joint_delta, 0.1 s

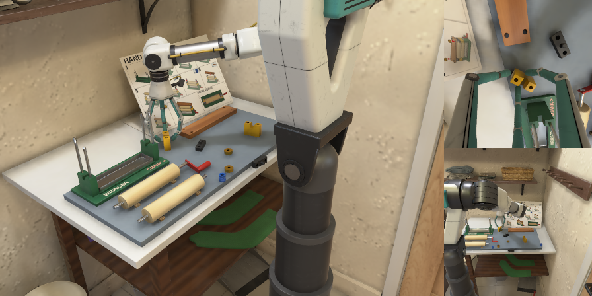R joints 54 29 -69 74 60 -83 -100, 642 -209 51, 0 0 -100, -77 64 0, 39, tips 0 -25 200, 22 13 199, -23 13 199. Torso joints 507. Base. Camera -306 624 706, 56 -67 -49, -77 -63 -3

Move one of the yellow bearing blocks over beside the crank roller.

R500500500500500501500478t500513500i490494500m510494500 B500500500
